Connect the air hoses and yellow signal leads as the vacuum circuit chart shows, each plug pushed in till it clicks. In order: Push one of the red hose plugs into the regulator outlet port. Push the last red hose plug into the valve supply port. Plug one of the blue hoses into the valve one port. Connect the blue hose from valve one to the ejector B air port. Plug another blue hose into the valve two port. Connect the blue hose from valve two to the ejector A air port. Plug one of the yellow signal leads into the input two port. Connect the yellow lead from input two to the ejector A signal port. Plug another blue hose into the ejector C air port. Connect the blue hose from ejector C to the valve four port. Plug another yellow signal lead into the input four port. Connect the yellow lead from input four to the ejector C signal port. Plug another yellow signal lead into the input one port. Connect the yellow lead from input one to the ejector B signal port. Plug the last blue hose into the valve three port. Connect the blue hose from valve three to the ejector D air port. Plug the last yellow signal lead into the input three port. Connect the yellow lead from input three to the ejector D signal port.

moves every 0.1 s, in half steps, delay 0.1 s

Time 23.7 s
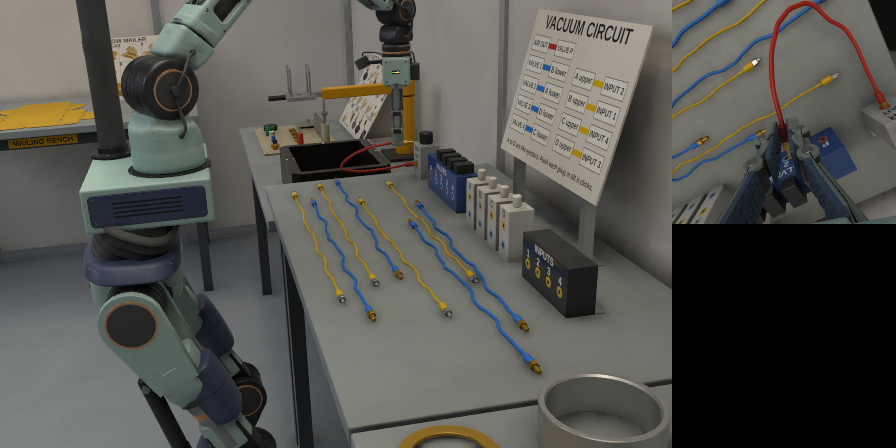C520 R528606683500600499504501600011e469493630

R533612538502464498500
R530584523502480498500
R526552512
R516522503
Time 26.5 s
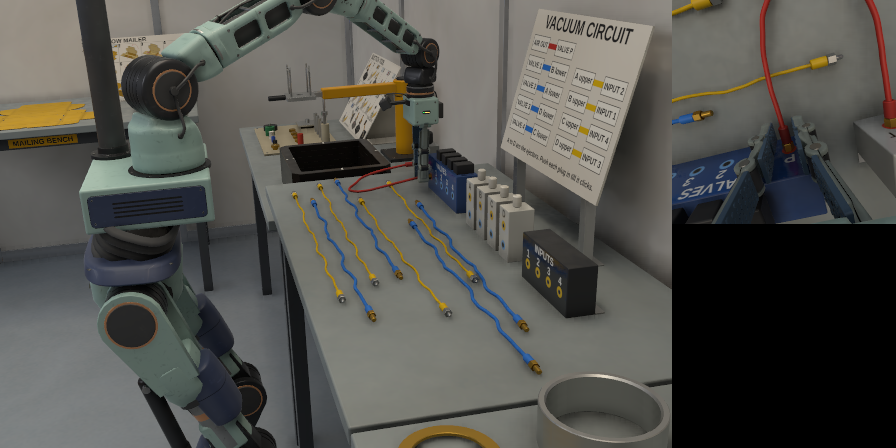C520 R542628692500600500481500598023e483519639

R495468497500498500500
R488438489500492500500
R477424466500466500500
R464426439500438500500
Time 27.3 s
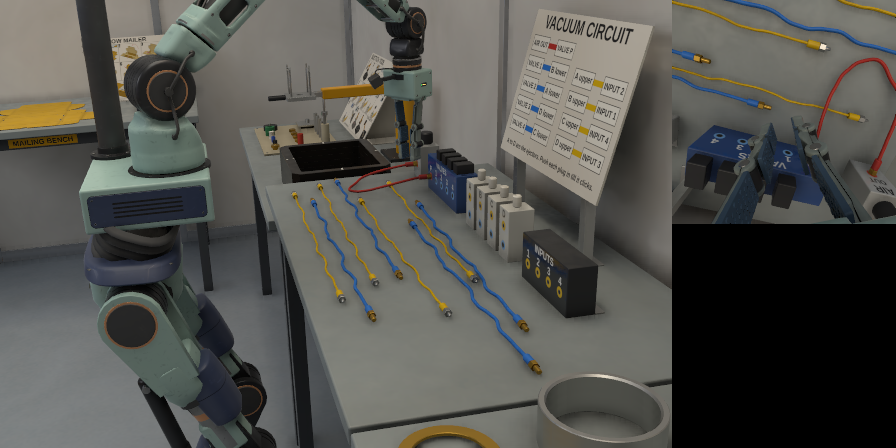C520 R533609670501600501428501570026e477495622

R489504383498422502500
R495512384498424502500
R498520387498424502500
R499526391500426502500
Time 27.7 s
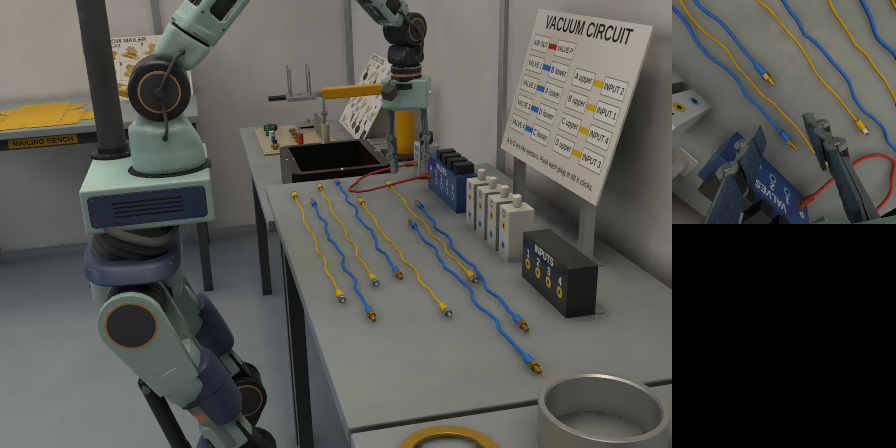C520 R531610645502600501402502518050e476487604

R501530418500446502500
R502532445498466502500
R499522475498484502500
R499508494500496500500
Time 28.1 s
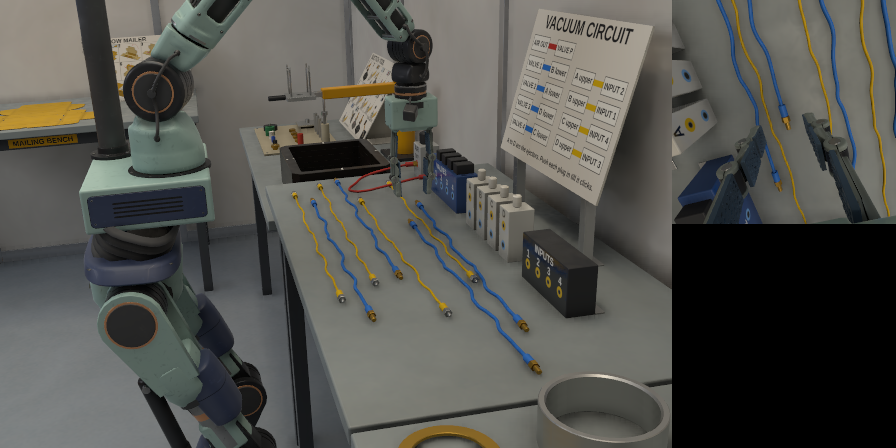C520 R532617629500600500402500481050e478488592

hold
hold
R500512498498500500473
R501528496
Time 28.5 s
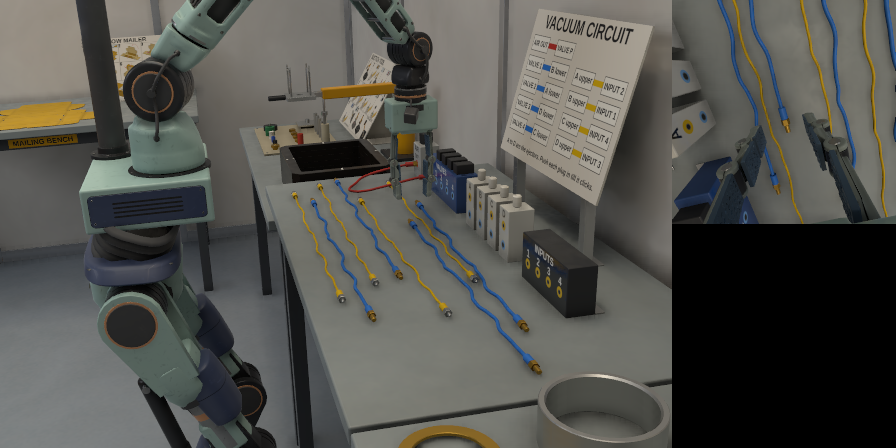C520 R532618628501600500402501481049e479488592

R501542496
R501546496
R501542496
R500532498
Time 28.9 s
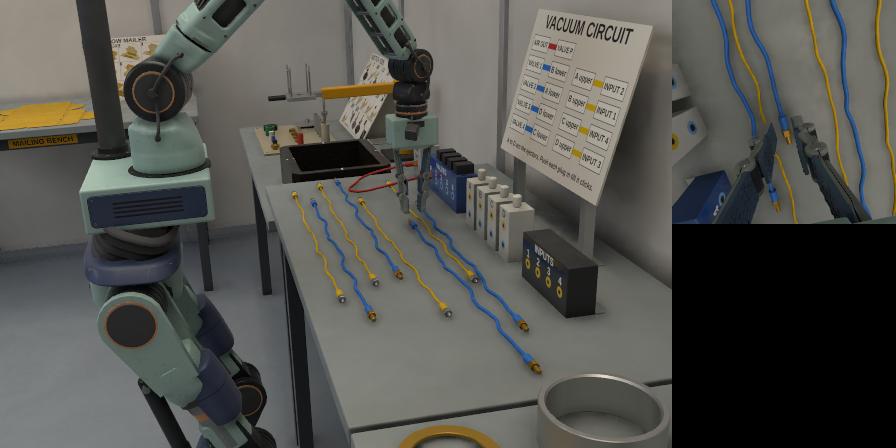C520 R532626627501600500402501481023e482492593

R500530500
R500532500
R500526500500498500500
R500516500
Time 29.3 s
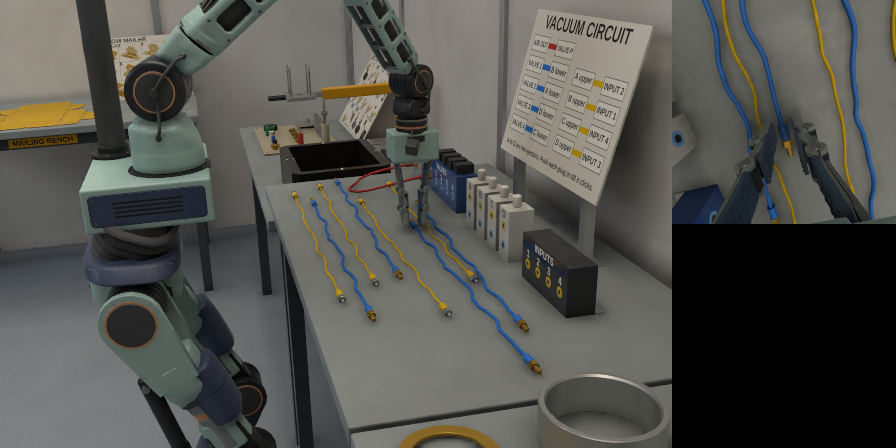C520 R532633627501600500402501481023e486496594

R500508500
hold
hold
R498500500500500500490
R498500500500500500490
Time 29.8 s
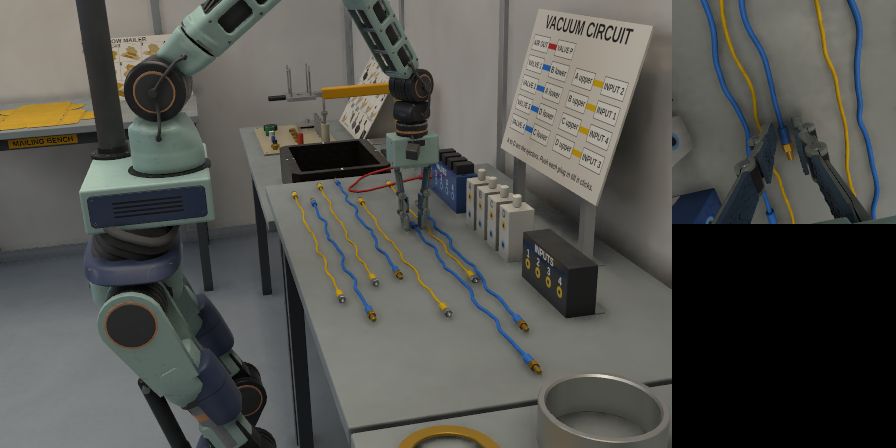C520 R532635627501600500402501480023e487497595

R500500500500500500478
hold
hold
hold
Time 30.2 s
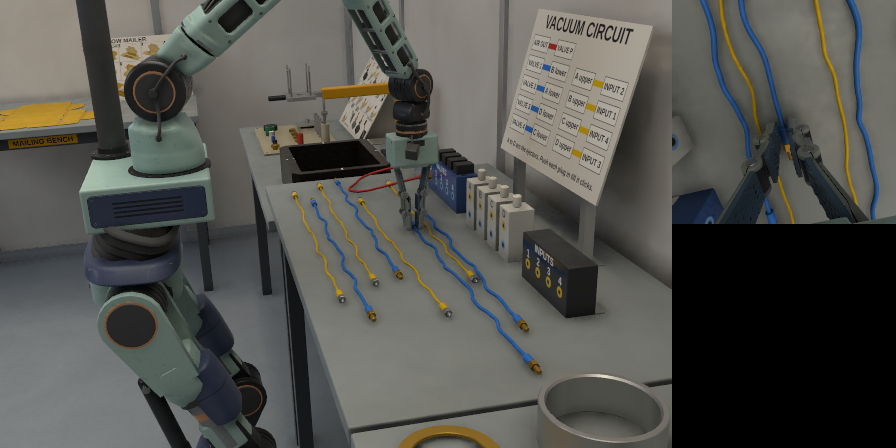C520 R532635627501600500402501480011e487497595

hold
hold
R500484502500504500500
R499458504500510500500
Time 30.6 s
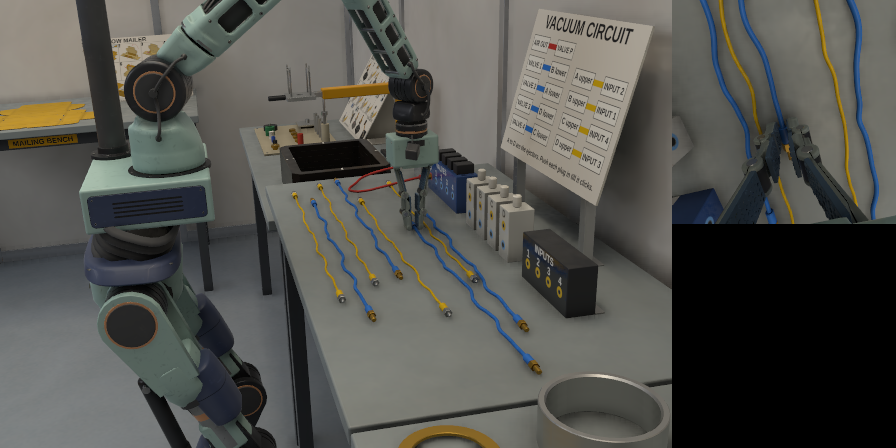C520 R532635627501600500402501480011e487497595

R499430514500528500500
R496416528500550500500
R496414548500564500500
R494424566500570502500
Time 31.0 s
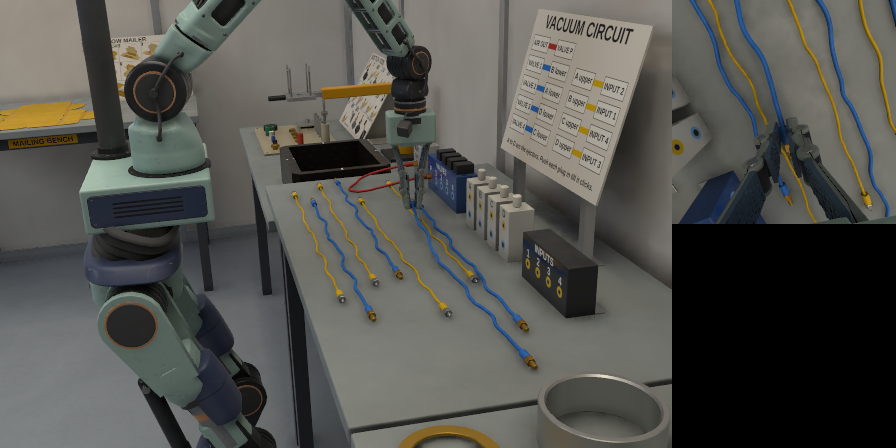C520 R531619632502600500400502508011e477487598

R497444581500570502500
R497462596500570500500
R499486600500568500500
R502506601500568500500
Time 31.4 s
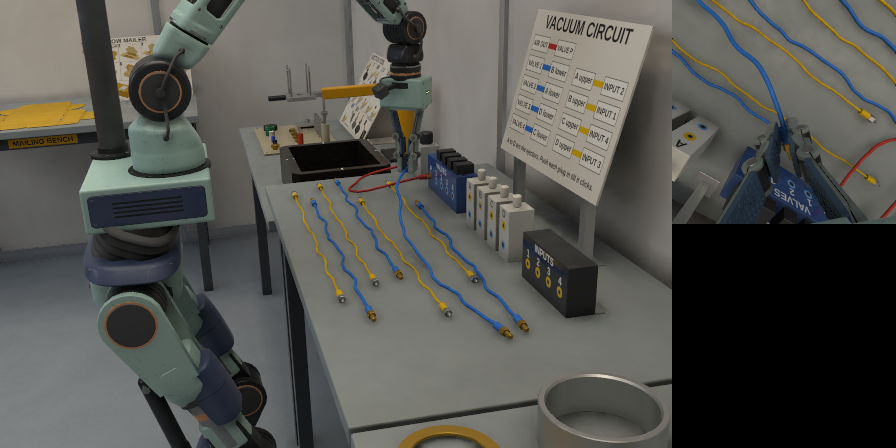C520 R530608648501600500415501552011e473485607

R505526597500570500500
R509542592500570498500
R515560581500566498500
R522574566502558498500
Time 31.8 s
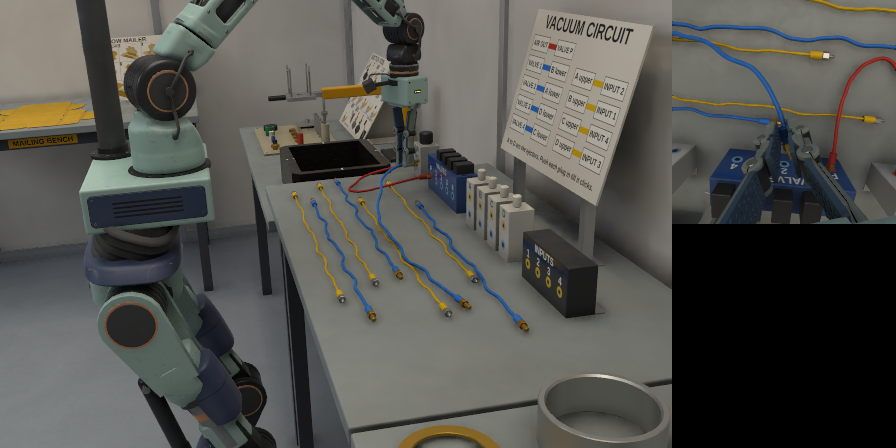C520 R531614671500600499457501590011e476497627

R528572549502542498500
R531546527502518498500
R522522511
R512508501
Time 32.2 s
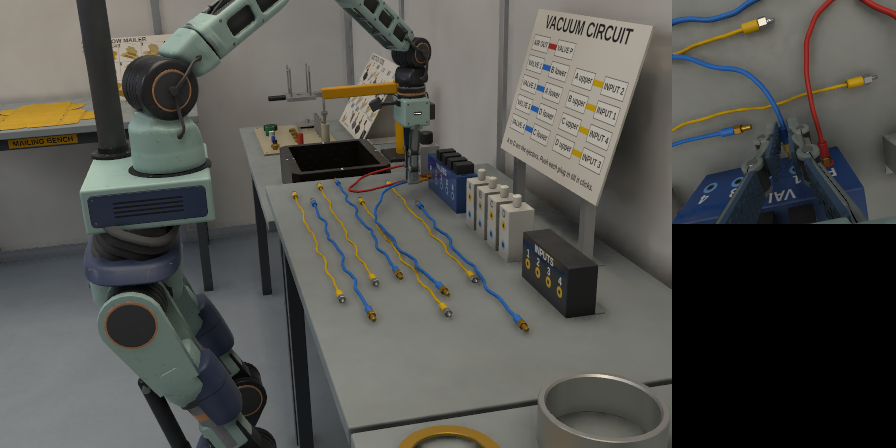C520 R537627681499600500481500598011e481509634

R504502499500500498500
hold
hold
R506500501
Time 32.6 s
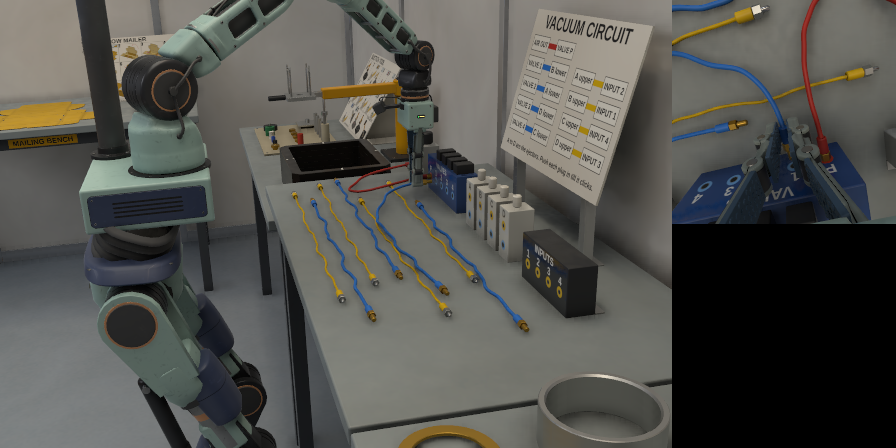C520 R538628681500600500481500598011e481509634

R514500501
R518500502
R518500504
R520498504500500498500
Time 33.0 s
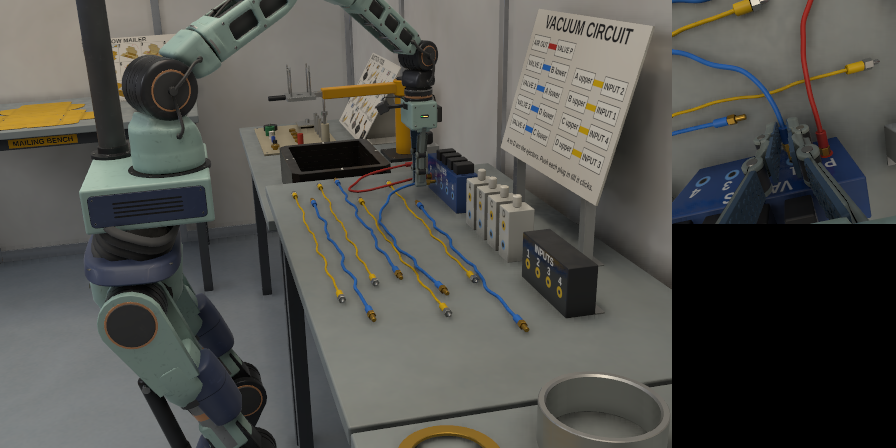C520 R540628681500600500481500598011e482511634

R525498506501500494500
R532496505502500490500
R534494505502500490500
R536492506502500490500
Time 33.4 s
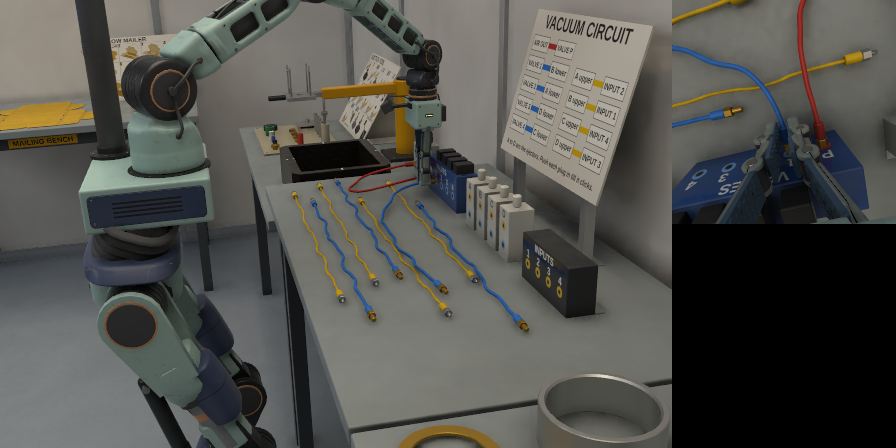C520 R542627681501600500481500598011e483513635

R525492506
R512496503503500497500
R500500500502500502500
R496500499
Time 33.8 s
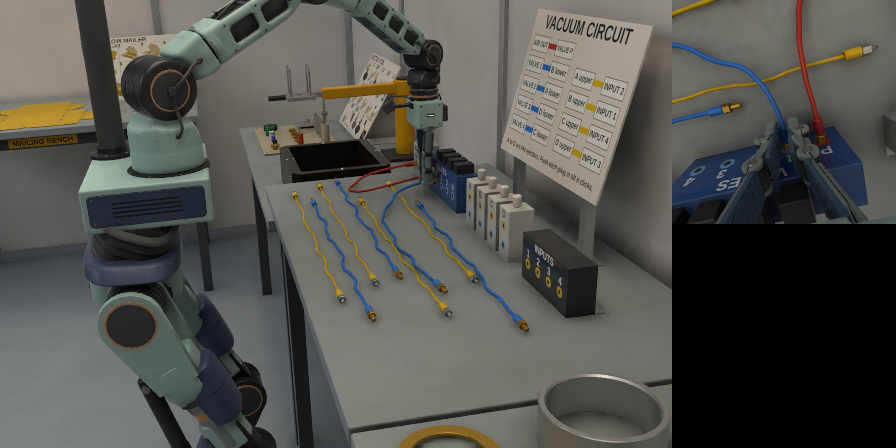C520 R544627682501600500481500598011e484514634

R496502499500500502500
hold
hold
R498502500500500502512
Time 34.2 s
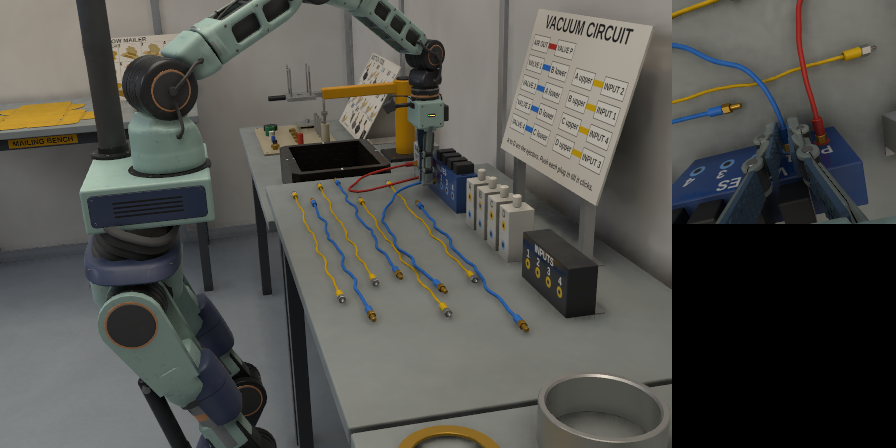C520 R544627682500600501481500598011e484514634

hold
hold
hold
R498494500
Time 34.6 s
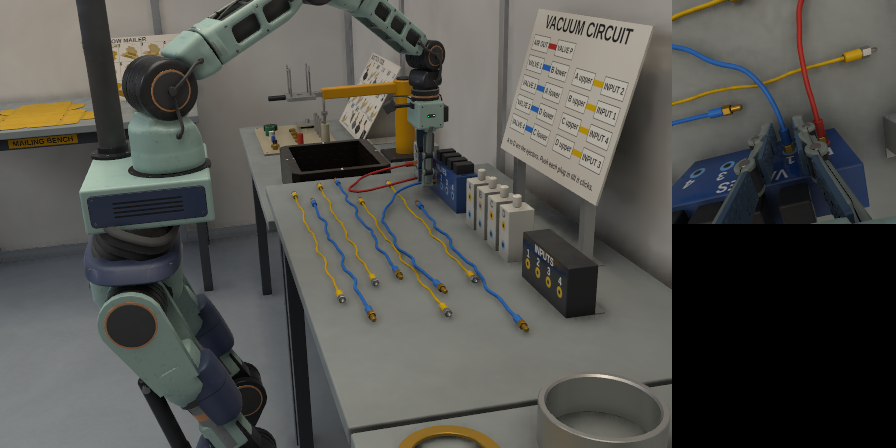C520 R543628682499600500481500598023e484514634

R495468495
R489440483500502500500
R480428451500512500500
R473436416500522500500e469416444
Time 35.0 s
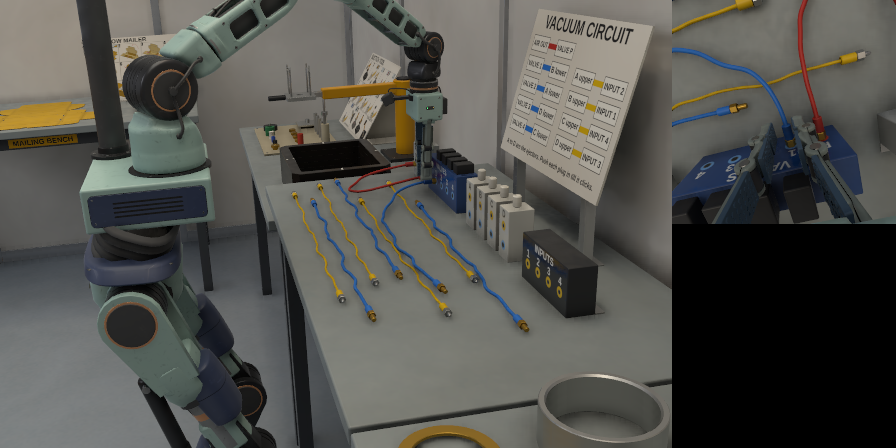C520 R542621680500600501481499598023e482509632

R475452392500532500500
R479468379500540500527
R484482378498542502500
R486490376498544502500
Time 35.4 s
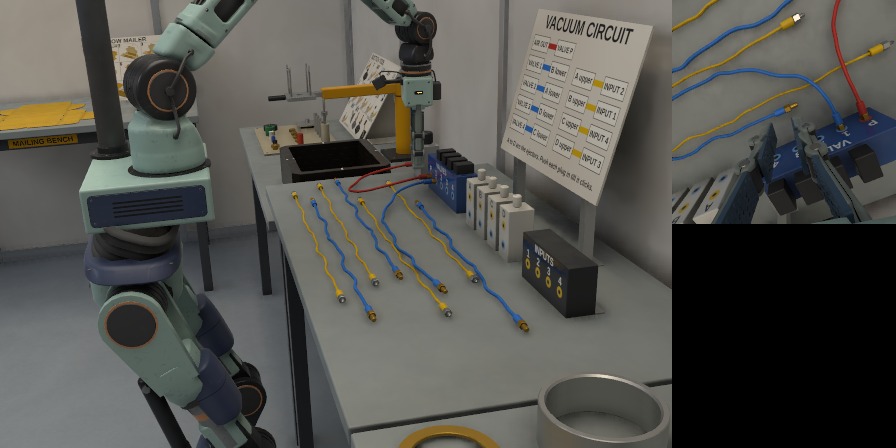C520 R537610655501600501508499600029e473489617

R491494373500544502500
R493496372500544502500
R493500372498544502500
R495502372498544502500
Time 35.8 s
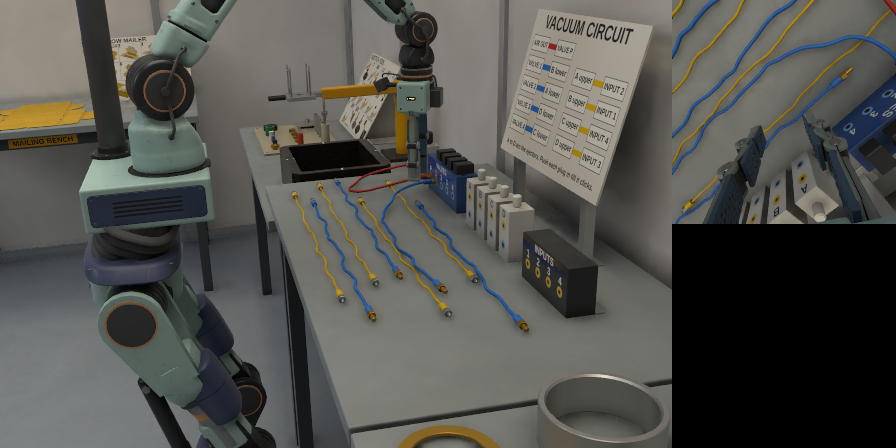C520 R535608627501600501540499592050e469482606

R497502374500544500500
R499504375498544500500
R499506375498544500500
R501508373498542500500
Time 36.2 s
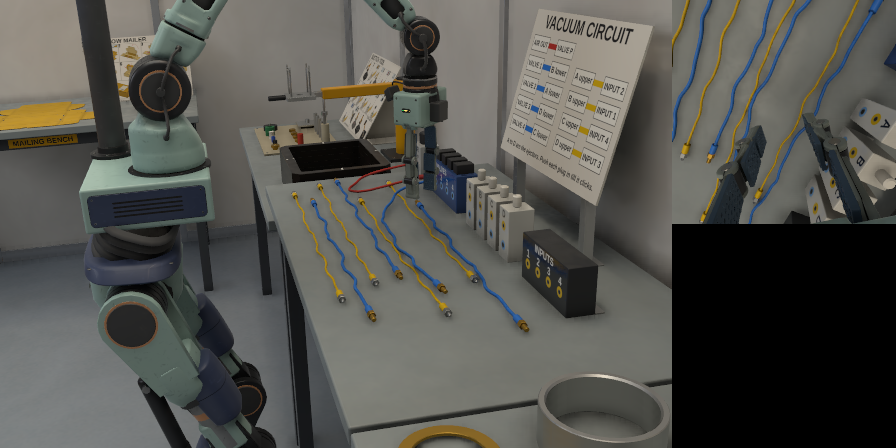C520 R534609603501600501565499576050e469481600

R501512373500542502500
R501514375500544502500
R503518374498544500500
R504520380498540500500
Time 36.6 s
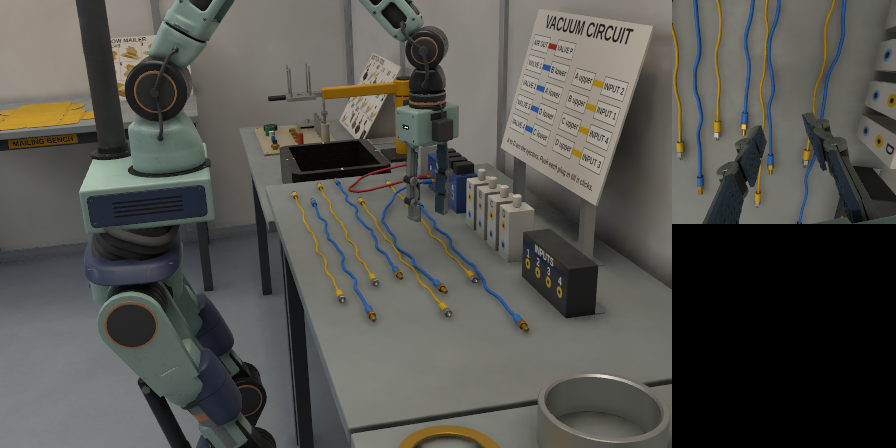C520 R535612572500600501588499547050e474483588

R504524407498528500500
R502524435498516500500
R501516469
hold
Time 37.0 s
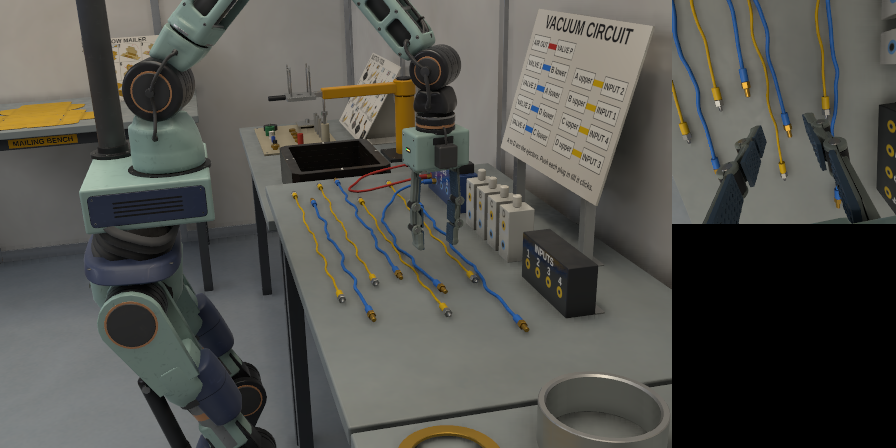C520 R536616554500600500595500530050e478487582

hold
hold
R498510510500500500461
R498524520
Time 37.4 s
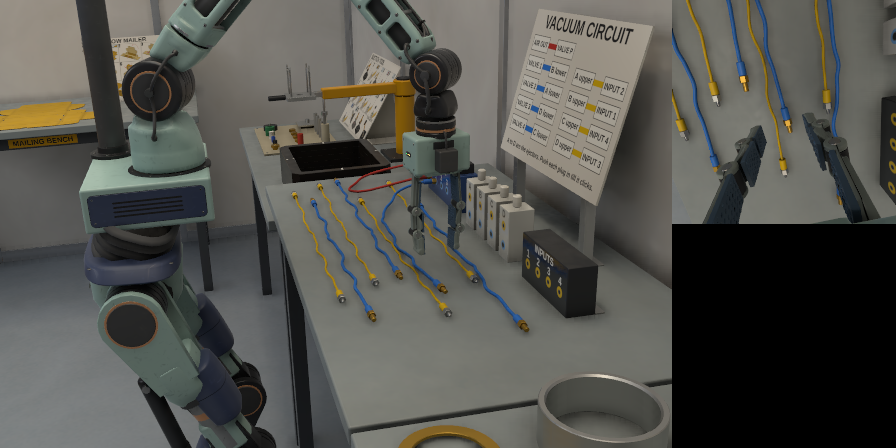C520 R536617553501600500595499530050e478488582

R496540526
R496548526
R496544518
R498536510
